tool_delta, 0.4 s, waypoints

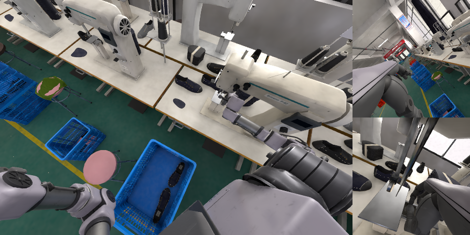R 346 751 420, -13 98 13, 60 -3 80, 8, tips 15 29 109, 22 59 110, 5 45 62, -12 43 56, -28 40 51. L -495 350 5, -42 89 21, 73 46 -51, 96, tips 15 12 123, 26 -105 124, 5 -106 125, -16 -106 122, -40 -102 103. Base. Head -35 69. Camera 925, 0 93 36, 100 0 0

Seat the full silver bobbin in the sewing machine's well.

R500500501500500500502t500499500i500501500m500500500r500500500l500500500 L500500500 B500500500
